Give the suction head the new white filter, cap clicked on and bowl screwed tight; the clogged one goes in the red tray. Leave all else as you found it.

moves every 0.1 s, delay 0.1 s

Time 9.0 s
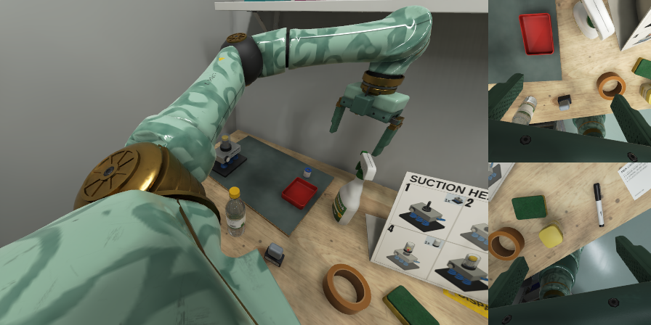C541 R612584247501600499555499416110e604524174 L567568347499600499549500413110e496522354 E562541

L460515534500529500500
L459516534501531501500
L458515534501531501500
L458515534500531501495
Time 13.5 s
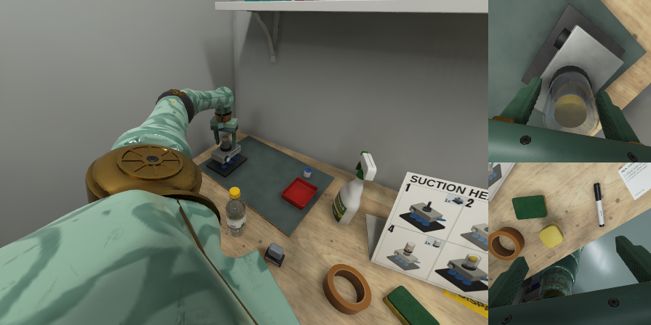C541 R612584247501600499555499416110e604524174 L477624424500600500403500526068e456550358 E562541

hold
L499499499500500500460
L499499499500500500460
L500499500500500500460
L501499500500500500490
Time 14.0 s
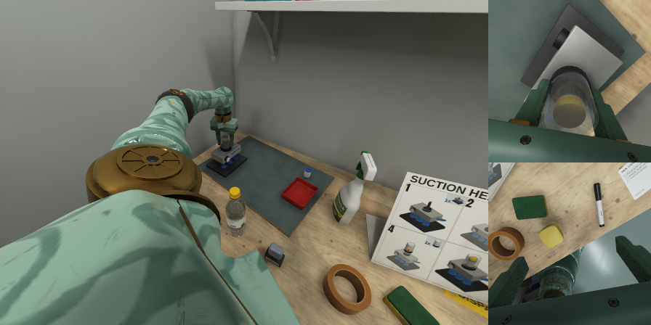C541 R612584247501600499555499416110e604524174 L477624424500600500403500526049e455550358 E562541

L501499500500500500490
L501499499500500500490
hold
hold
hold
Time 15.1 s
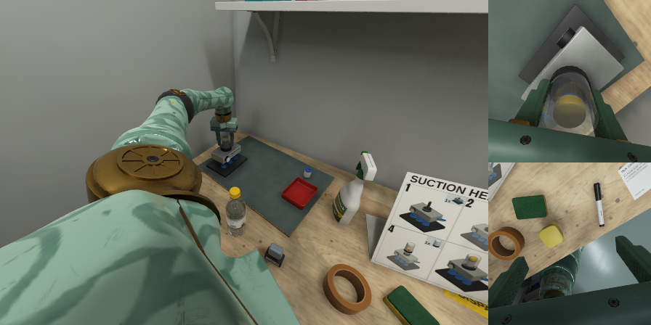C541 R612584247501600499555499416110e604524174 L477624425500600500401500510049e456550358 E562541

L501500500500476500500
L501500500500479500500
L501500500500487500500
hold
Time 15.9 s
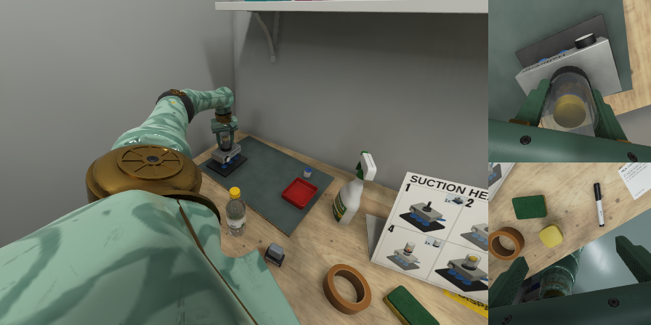C541 R612584247501600499555499416110e604524174 L477624425500600500404500471049e456550358 E562541

L501499500500466500500
L501499500500452500500
L501499500500445500500
L501498499500441500500
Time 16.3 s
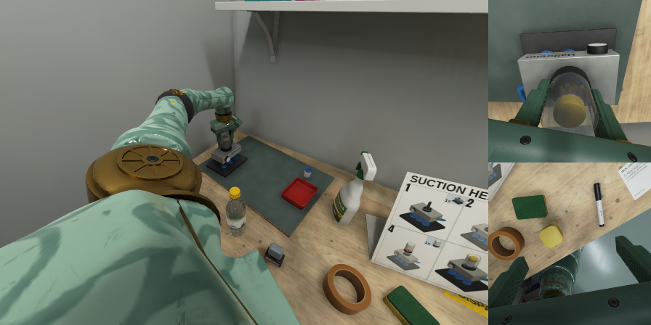C541 R612584247501600499555499416110e604524174 L477624424500600500425500434049e455550358 E562541

L501498499499440500500
L501498499499440500500e503495500
L501498499500441500500
L501498499499441500500
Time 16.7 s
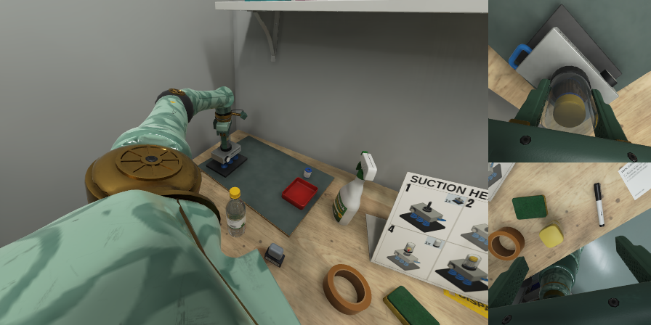C541 R612584247501600499555499416110e604524174 L477624424500600500501500400049e456549358 E562541

L501498499499441499500
L501498499500441499500
L501498499500440499500
L501498499500440499500
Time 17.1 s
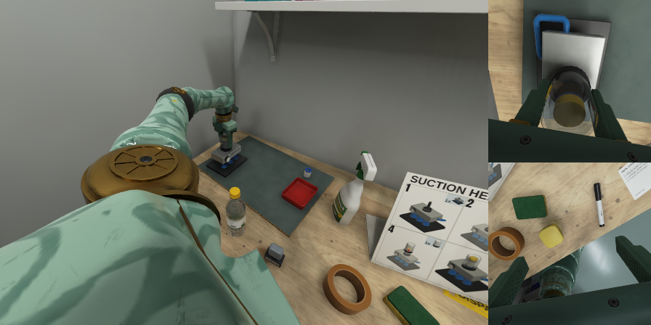C541 R612584247501600499555499416110e604524174 L477624424500600500583500445049e456548358 E562541

L501498499500441499500
L501498499500441499500
L501498499500441499500
L501497499500441499500
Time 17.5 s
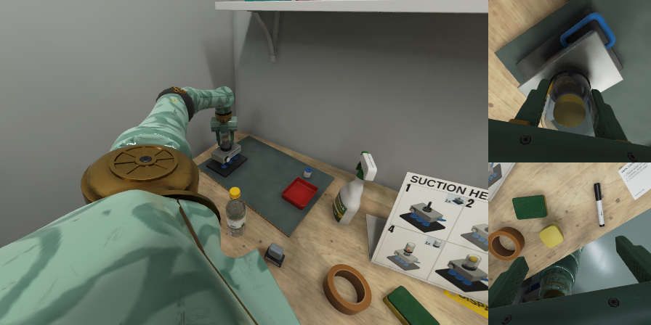C541 R612584247501600499555499416110e604524174 L477624425499600500599501517049e456548358 E562541

L502497499500441499500e500495500
L502497499500441499500
L502497499500442499500
L502497499500447499500
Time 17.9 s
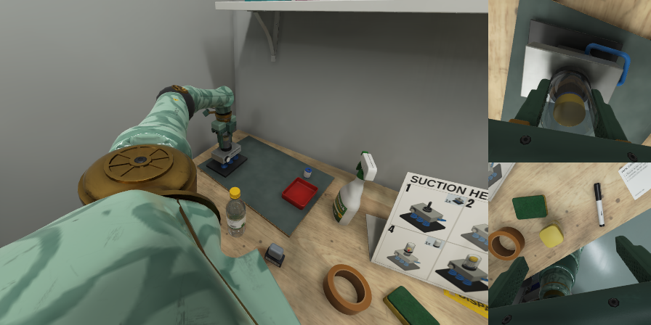C541 R612584247501600499555499416110e604524174 L477624424499600500551501586049e457547358 E562541

L502497499500456499500
L502497499500474499500
hold
hold
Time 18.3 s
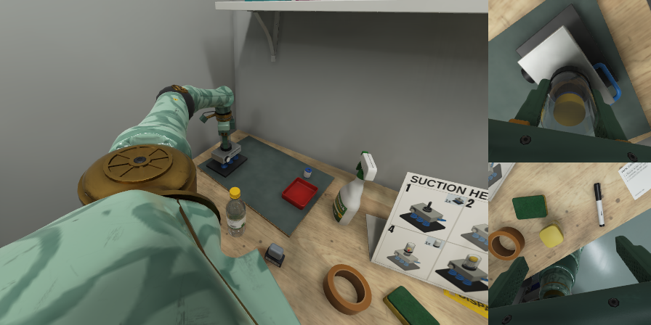C541 R612584247501600499555499416110e604524174 L477624424500600500492500600049e456547358 E562541

hold
L502497499500500499515
hold
hold
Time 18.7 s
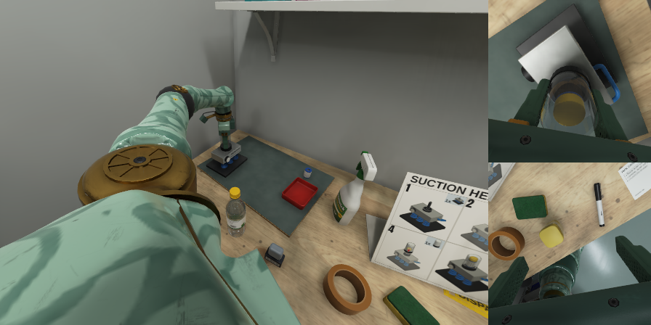C541 R612584247501600499555499416110e604524174 L477624424500600500491500600065e456547358 E562541

hold
L499500500500509500500
L499500500500525500500
L500500500500540500500
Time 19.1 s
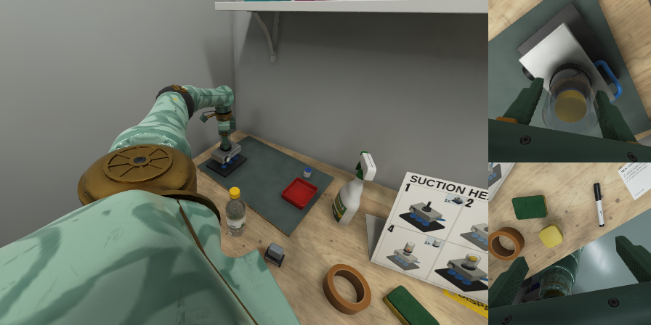C541 R612584247501600499555499416110e604524174 L477623424500600500500500600064e456547359 E562541

L499500500501550500500
L499500500501555500500
L499500499500557500500
L500500499500557500500
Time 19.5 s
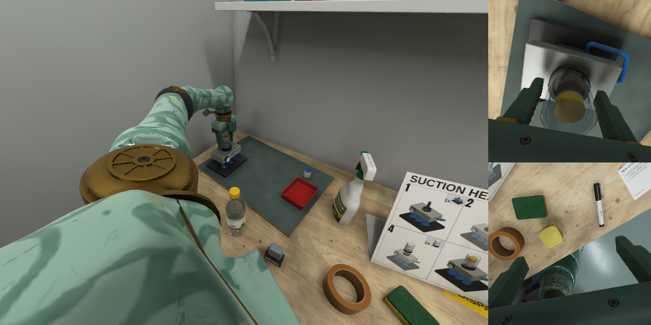C541 R612584247501600499555499416110e604524174 L477623425500600500567500574064e456548358 E562541

L500500500500557500500e502498500
L500500500500557500500
L501499500500557500500
L499500499501557500500
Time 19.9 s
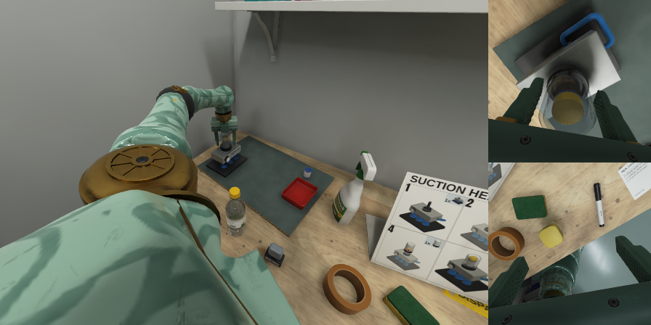C541 R612584247501600499555499416110e604524174 L477623424500600500600500500064e456548359 E562541

L499500499501557500500
L499500500500557500500
L500500500500557500500
L501500500500557500500
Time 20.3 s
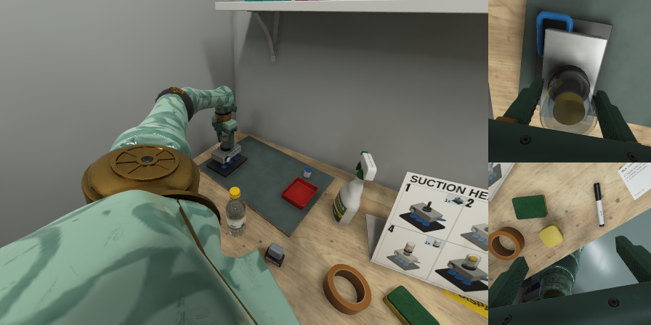C541 R612584247501600499555499416110e604524174 L477624425500600500559499419064e456549358 E562541

L500500499501557500500
L500500499501557500500
L499499500500557500500
L500499500500554500500e502498500
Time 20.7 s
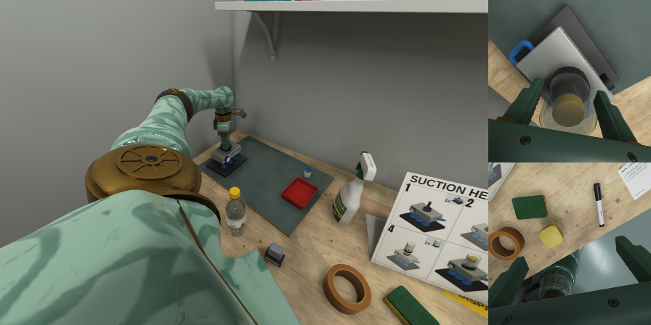C541 R612584247501600499555499416110e604524174 L477624424500600500489500401064e455549358 E562541

L500500500501547500500
L499500500501533500460
L499500499500516500460
L499499500500504500460
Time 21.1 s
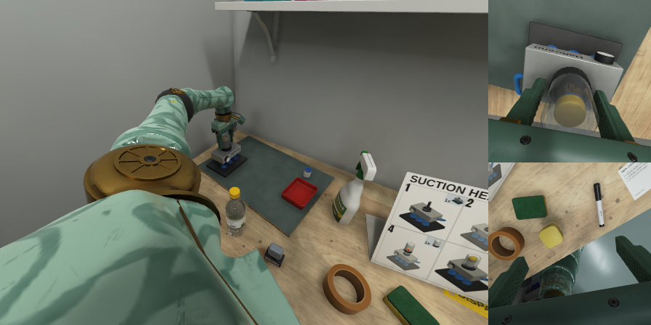C541 R612584247501600499555499416110e604524174 L477624424500600500436500423049e455549358 E562541

L500499500500500500490
L500499500500490500490
L500499500500475500490
L500498500500460500500
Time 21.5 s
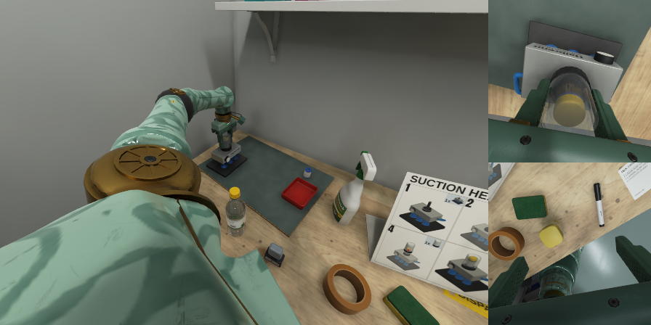C541 R612584247501600499555499416110e604524174 L477624424500600500443500418049e455549358 E562541

L500498500500450500500
L500498499500445500500
L500497499500443500500
L500497499499443500500
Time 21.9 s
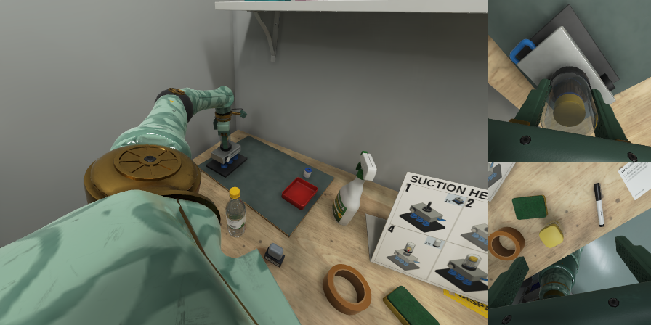C541 R612584247501600499555499416110e604524174 L477624424500600500512500401049e455549358 E562541

L500497499499443500500
L500497499499443500500
L500497498499443500500e501496500
L500497498499443499500
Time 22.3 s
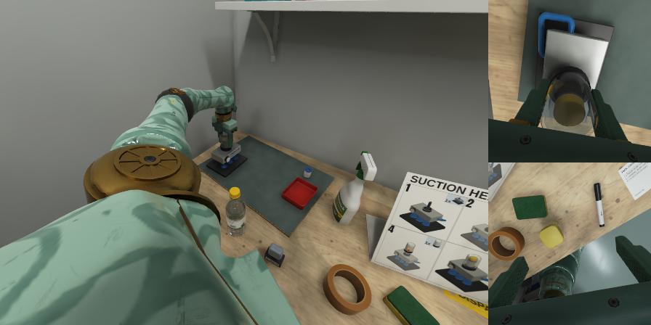C541 R612584247501600499555499416110e604524174 L477624425500600500582500442049e455549358 E562541

L501497498499442499500
L501497498500442499500
L501497498500443499500
L501497498500443499500
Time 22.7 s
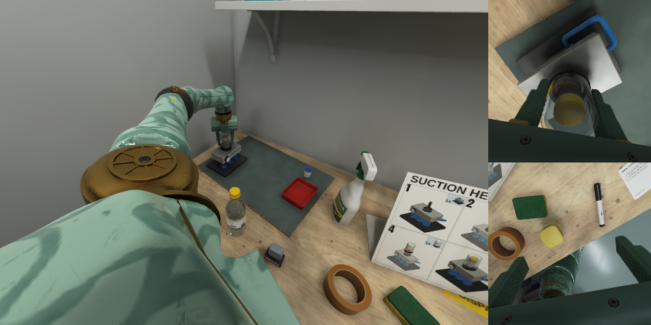C541 R612584247501600499555499416110e604524174 L477623424499600500597501523049e456548358 E562541

L502497498500443499500
L502497498500443499500e501495501
L502497499500443499500
L502496499500446499500
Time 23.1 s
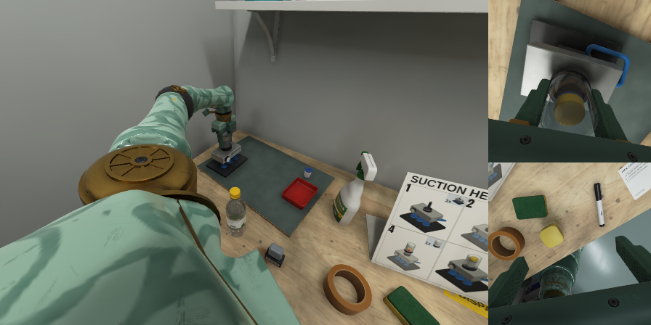C541 R612584247501600499555499416110e604524174 L477624424499600500549501587049e456548358 E562541

L502496499500453499500
L502496499500467499500
L502497499500484499500
hold
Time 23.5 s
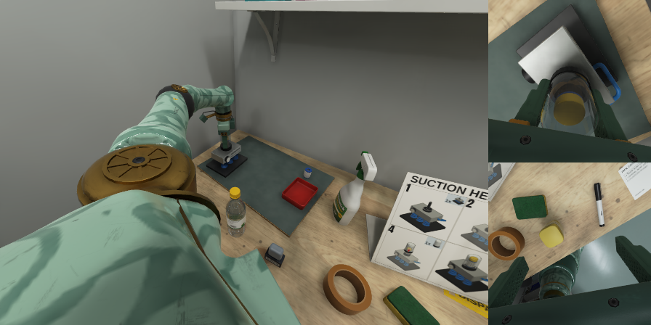C541 R612584247501600499555499416110e604524174 L477623424499600499492500600049e456547358 E562541

hold
L502497500501500499515
hold
hold
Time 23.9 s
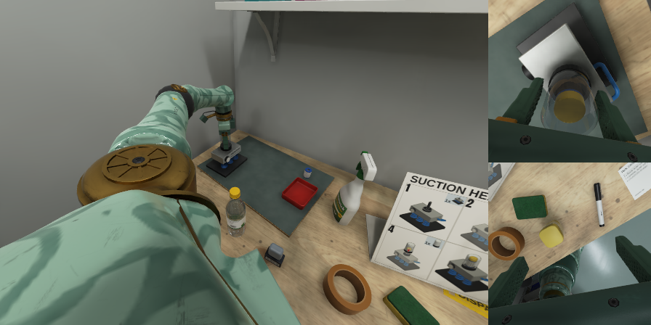C541 R612584247501600499555499416110e604524174 L477623424500600500490500600064e456547359 E562541

hold
L500500500499503500500
L500500499500517500500
L500499499500532500500
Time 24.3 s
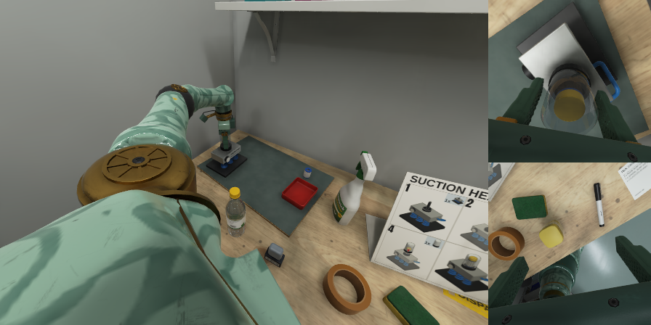C541 R612584247501600499555499416110e604524174 L477623424500600500500500600064e456547358 E562541

L499499499500545500500
L500500500500553500500
L499500500500557500500
L500500500500558500500
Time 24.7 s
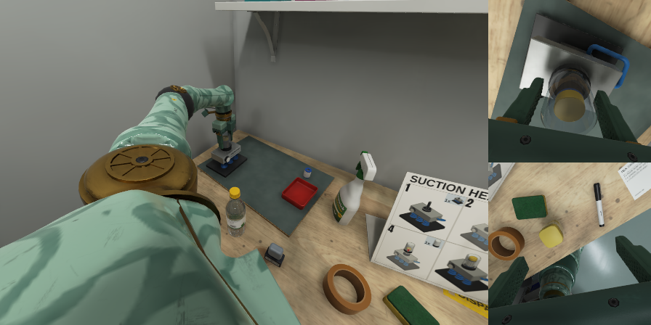C541 R612584247501600499555499416110e604524174 L477623425500600500559500581064e456548359 E562541

L500500499501557500500
L500500499501557500500
L499499500500557500500
L500500500500557500500e503497501
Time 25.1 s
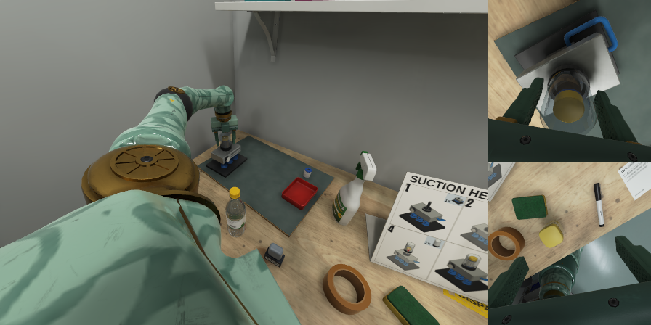C541 R612584247501600499555499416110e604524174 L477623425500600500600500500064e455549358 E562541

L500500499500557500500
L500499500500557500500
L499500499500557500500
L500500500500557500500
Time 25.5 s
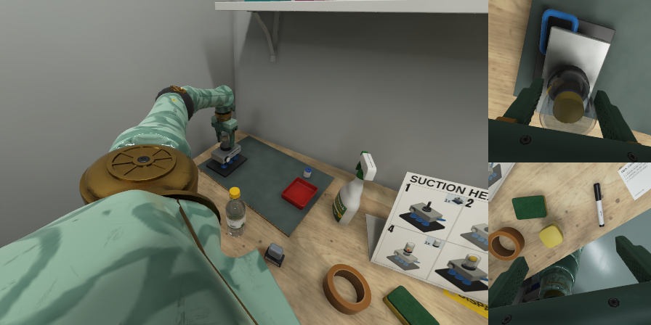C541 R612584247501600499555499416110e604524174 L477623424500600500574500433064e456548359 E562541

L499500500501557500500
L500500500501557500500
L500500499501557500500
L500500499500556500500
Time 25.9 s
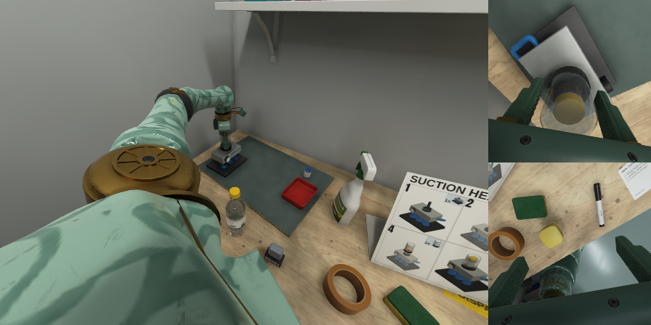C541 R612584247501600499555499416110e604524174 L477623424500600500500500400064e455549358 E562541

L499500500500550500500
L500500500500541500460
L500499500501525500460
L500499500501509500460
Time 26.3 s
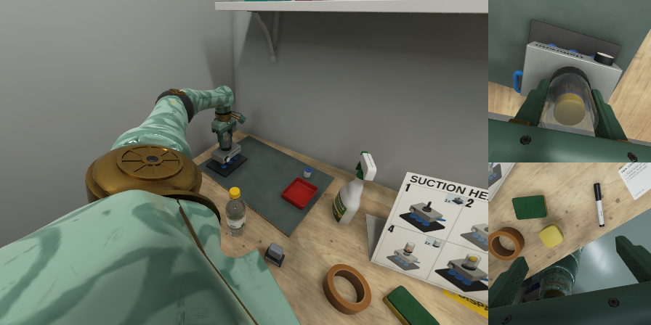C541 R612584247501600499555499416110e604524174 L477623424500600500438500422050e455550358 E562541

L500499500500501500490
L500499500500497500490
L500499500501483500490
L500498500500467500500
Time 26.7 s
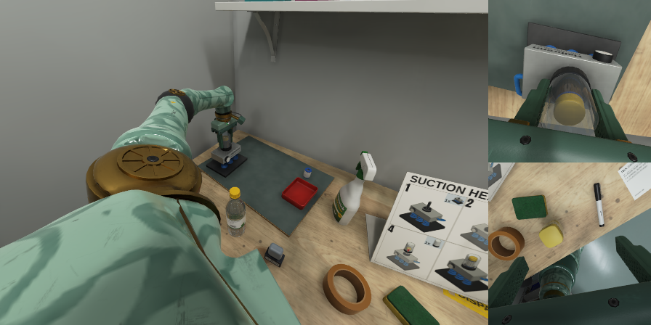C541 R612584247501600499555499416110e604524174 L477623424500600500443500418050e455550358 E562541

L500498500500454500500
L500497500500447500500e501495501
L500497500500444500500
L500497499500443500500
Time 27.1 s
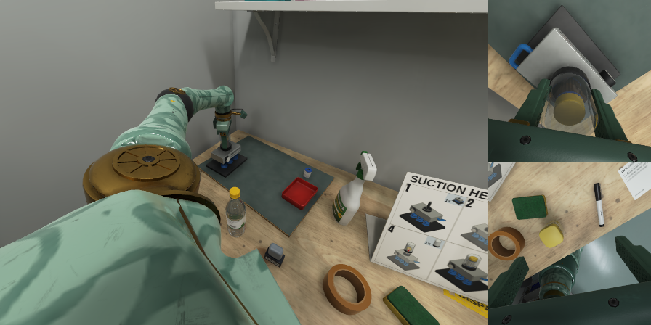C541 R612584247501600499555499416110e604524174 L477623424500600500512500401050e455548358 E562541

L500497499500443500500
L500497499500443500500
L500497499499443500500
L500497498499443500500
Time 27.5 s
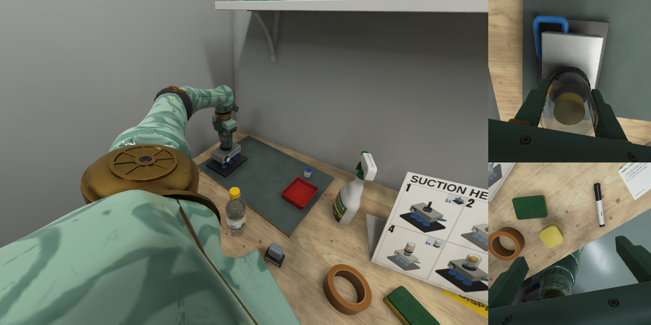C541 R612584247501600499555499416110e604523174 L477623424500600500575500434050e455548358 E562541

L500496498499443500500
L501496498499443500500
L501496498499442500500
L501496498499442499500
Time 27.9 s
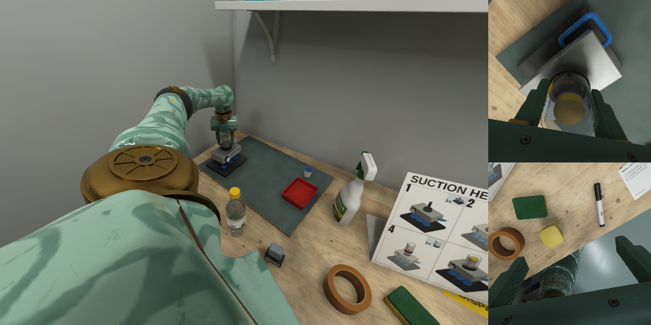C541 R612584247501600499555499416110e604524174 L477623424500600500599500512050e455548358 E562541

L501496498499443499500e502495501
L501496498499443499500
L502496498500443499500
L502495498500444499500
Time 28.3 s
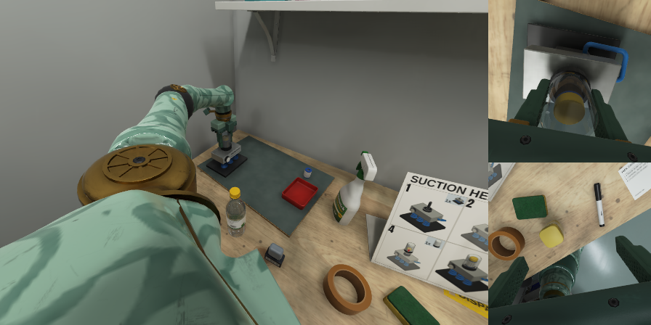C541 R612584247501600499555499416110e604524174 L477623424499600500557500582050e456547358 E562541

L502495499500450499500
L502495499500458499500
L502496499500475499500
hold
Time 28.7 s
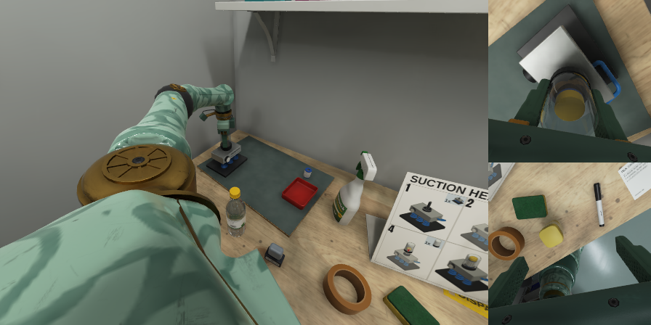C541 R612584247501600499555499416110e604524174 L477622425500600500494500600050e456547359 E562541

hold
hold
L501493500
L501484500
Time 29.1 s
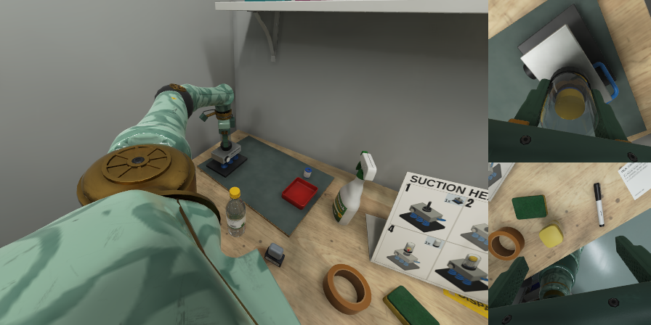C541 R612584247501600499555499416110e604524174 L477622424500600500491500600050e456547359 E562541

L499473499500500500500
L498465499
L499460499
L503462497500502500500
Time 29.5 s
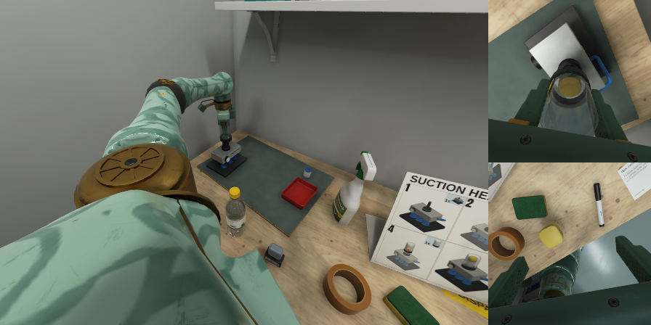C541 R612584247501600499555499416110e604524174 L477609425500600500491500600050e452544358 E562541

L517476490500508501500
L532492482499515501500
L540508478499519500500
L541520477500520500500
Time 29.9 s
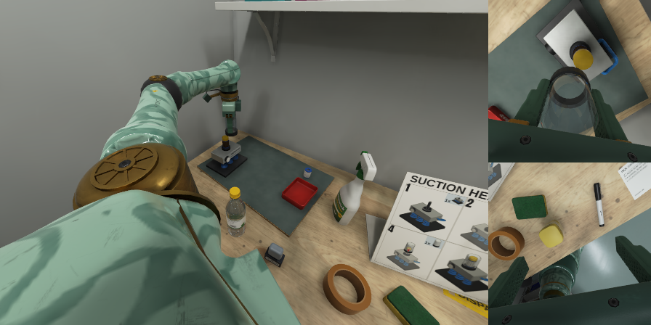C541 R612584247501600499555499416110e604524174 L487602420500600500506500600050e450542357 E562541

L540528478500519500500
L539531478500518500500
L538531479500518499500e518502505
L538531479500518499500
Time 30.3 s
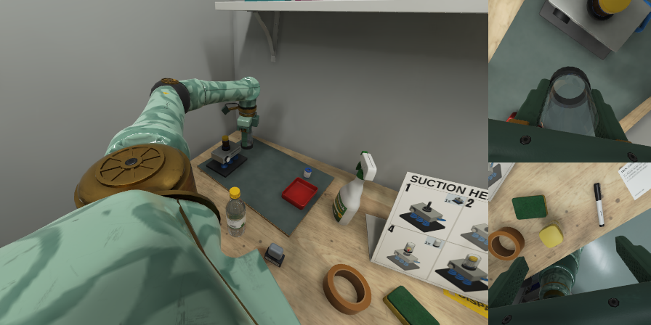C541 R612584247501600499555499416110e604524174 L503614410499600500532500595050e454543358 E562541

L537529480500517499500
L534528481500516500500
L526521485500512500500
L517513490500508500500
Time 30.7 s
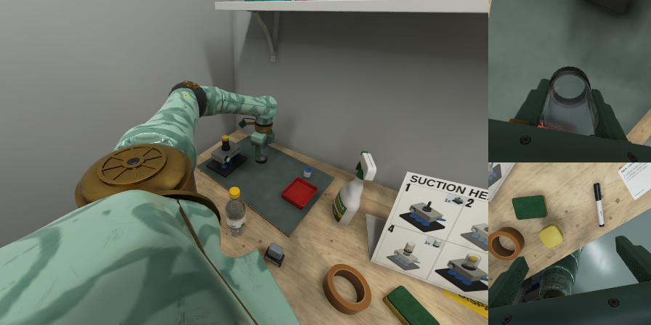C541 R612584247501600499555499416110e604524174 L518626402499600500554500584050e464546360 E562541

L507506495
L502501499500501499500
hold
hold
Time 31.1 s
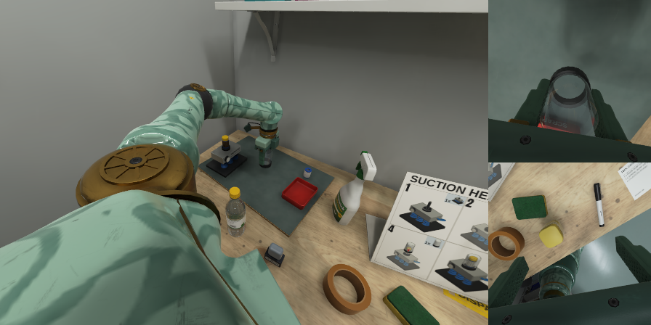C541 R612584247501600499555499416110e604524174 L521628401500600500558500581050e467547360 E562541

hold
hold
hold
L499499500
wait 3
L499506499
L499514499
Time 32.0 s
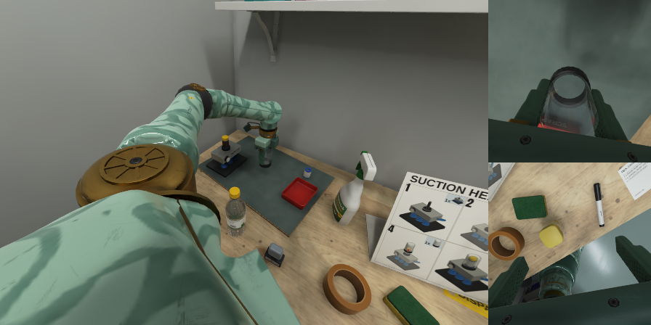C541 R612584247501600499555499416110e604524174 L521628401500600500558500581050e467547360 E562541

L500524499
L500530500
L500531500
L500527500
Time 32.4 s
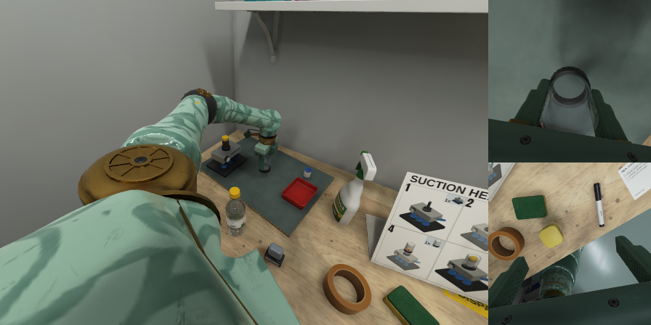C541 R612584247501600499555499416110e604524174 L521638400500600500558500581050e471551360 E562541

L500520499
L499513499
hold
L500501500
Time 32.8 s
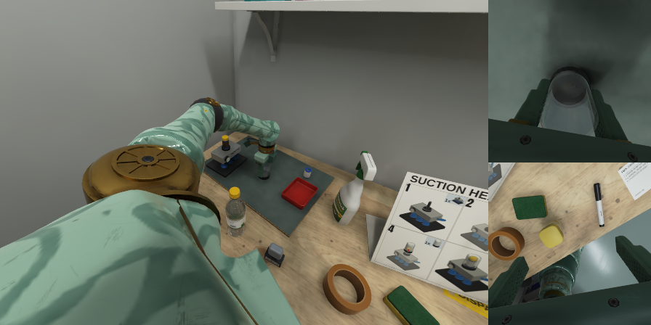C541 R612584247501600499555499416110e604524174 L521647400500600500558500581050e474555359 E562541

hold
hold
L499499500500500500517
hold
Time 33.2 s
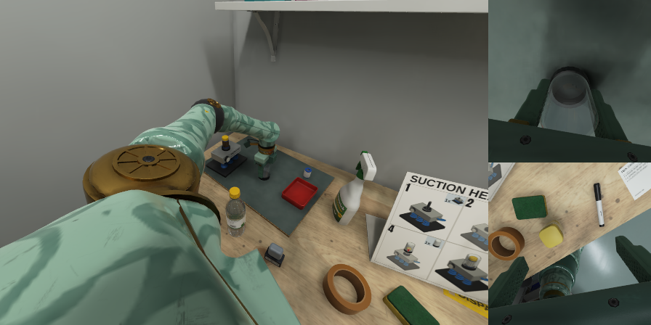C541 R612584247501600499555499416110e604524174 L521647400500600500558500581050e474556359 E562541

hold
hold
L500498500
L500492500
L500483499
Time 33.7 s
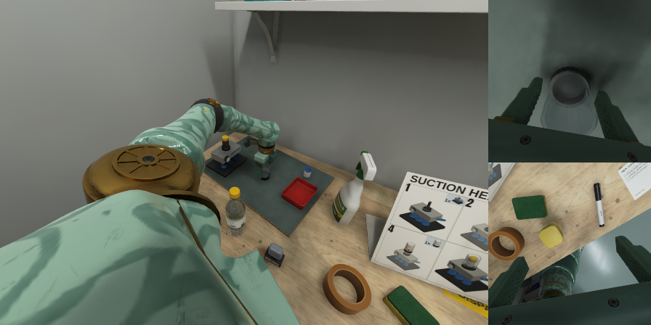C541 R612584247501600499555499416110e604524174 L521647401500600500558500581067e474555359 E562541

L499471499
L498462500
L493459503500503500500
L485460508500507501497
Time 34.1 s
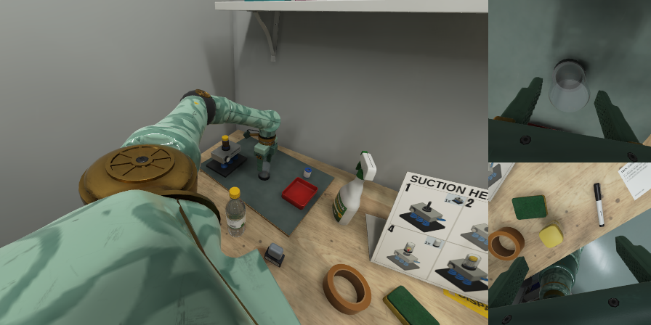C541 R612584247501600499555499416110e604524174 L520632401501600501559499580067e467549360 E562541

L472466515499512501500
L461472520499516500497
L456476523499519500500
L456476523500520500500
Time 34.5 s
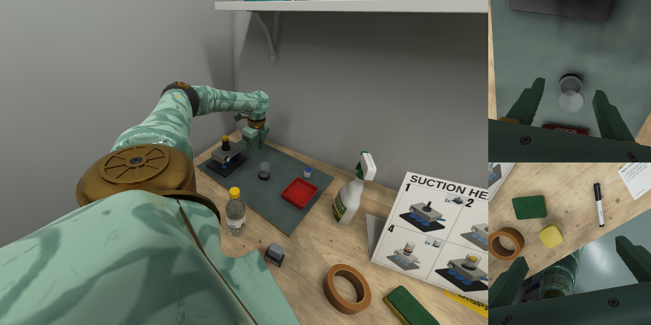C541 R612584247501600499555499416110e604524174 L508620408501600500573500568061e459546359 E562541

L456476523500520500500
L456477523500519501496
L456482523500519501500
L458487523500518501500
